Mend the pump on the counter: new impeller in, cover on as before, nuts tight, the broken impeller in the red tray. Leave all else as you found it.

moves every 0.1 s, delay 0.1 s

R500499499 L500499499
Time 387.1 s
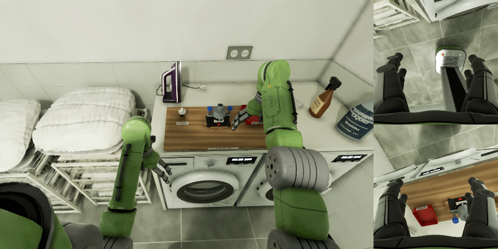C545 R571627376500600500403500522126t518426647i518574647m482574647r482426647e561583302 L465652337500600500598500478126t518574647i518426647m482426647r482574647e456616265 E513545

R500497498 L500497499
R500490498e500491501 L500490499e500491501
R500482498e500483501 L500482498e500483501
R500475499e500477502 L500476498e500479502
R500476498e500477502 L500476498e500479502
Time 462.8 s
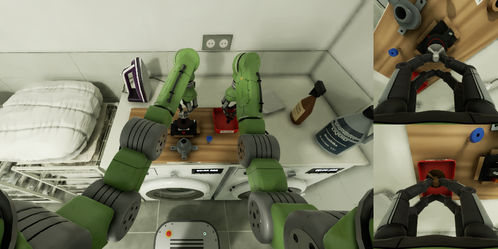C555 R554651383500600500400500500009t518488646i518513646m482506644r482494644e552609308 L500647381500600500429500571009t518512646i518488646m482494644r482506644e474593309 E500554

L499499499
L499499499
R499502498
R499511496
R499519495
R499522496
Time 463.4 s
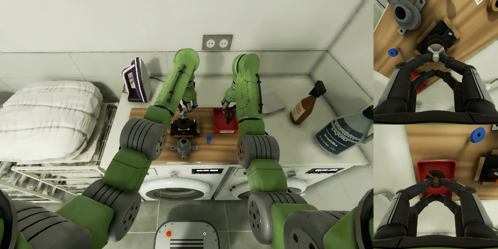C555 R554654382500600500400500499009t518488646i518513646m482506644r482494644e552610307 L500647381500600500429500571009t518512646i518488646m482494644r482506644e474593309 E500554

R499521498
R499517499
R499511503
R499505512
R499502520 L499500499
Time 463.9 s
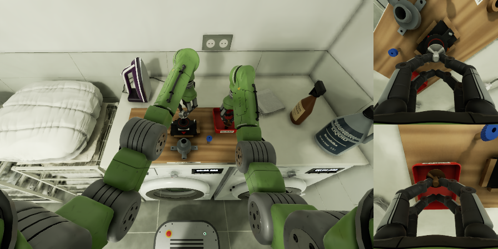C554 R554664382500600500400500499009t518488646i518513646m482506644r482494644e551615306 L500647381500600500429500571009t518512646i518488646m482494644r482506644e473593309 E500554

R499505523 L499505500
R499510523 L499508501
R500514521 L499508500
R500515517 L499506499
R499515512 L499506498
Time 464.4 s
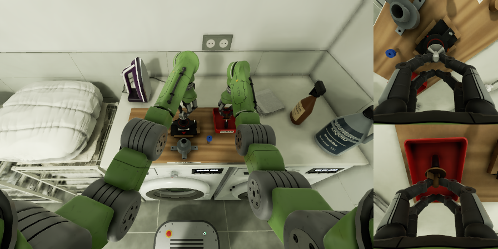C555 R554668394500600499400500499009t518488646i518513646m482506644r482494644e552608317 L500650382500600500429500571009t518512646i518488646m482494644r482506644e474594309 E500554

R499512507t500505498i500492497m500496498r500504498 L499504498
R499506502t500501500i500499500m500499500r500501500 L499502498
Rt500499500i500501500m500501500r500499500
R500499498t500499500i500501500m500502500r500498500 L499499498
Rt500498500i500502500m500502500r500498500
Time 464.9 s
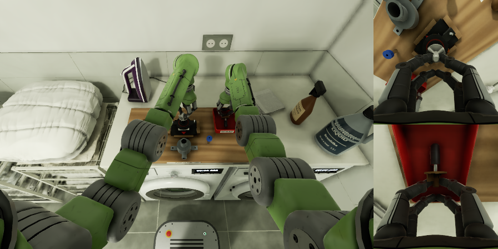C555 R554674399500600500400500499011t518487646i518514647m482507644r482493644e552604322 L500652382500600500429500571009t518512646i518488646m482494644r482506644e473596309 E500554

Rt500497500i500502500m500503500r500497500
Rt500493500i500507500m500510501r500490501
Rt500489500i500511500m500515502r500485502
Ri500509500m500514502r500486502
R498498497
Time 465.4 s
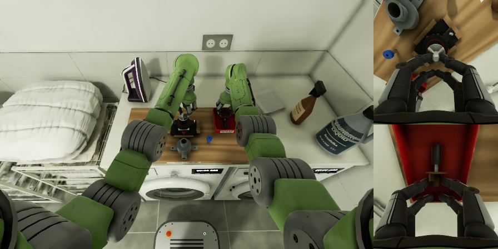C555 R554674399500600500400500500025t518479647i518521647m482516645r482484645e552604321 L500652382500600500429500571009t518512646i518488646m482494644r482506644e473596309 E500554

Rm500505501r500495501
hold
hold
Rr500499500 L499506498
L499514498
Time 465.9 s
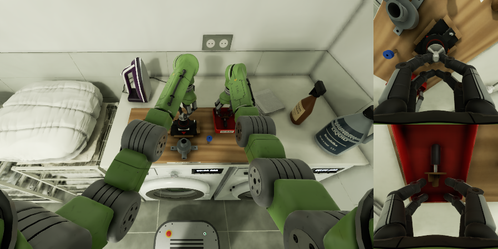C555 R553674399500600500400500500036t518474647i518526647m482525647r482475647e551605321 L500652382500600500429500571009t518512646i518488646m482494644r482506644e473596309 E500554

L499518498
L500518499
L500515499
L499510499t500493497i500509497m500504498r500495498
L499504498t500498499i500503499m500501499r500498499
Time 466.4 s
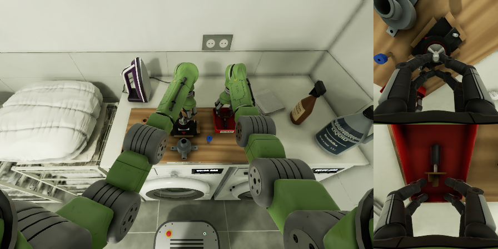C555 R553674399500600500400500500036t518474647i518526647m482525647r482474647e551605321 L500661382500600500429500571009t518512646i518488646m482494644r482506644e473600309 E500554

Lt500501500i500499500m500499500r500501500
L499500498t500502500i500499500m500499500
Lt500502500i500498500m500498500r500502500
Lt500502500i500498500m500498500r500503500
Lt500505500i500494500m500493501r500508501
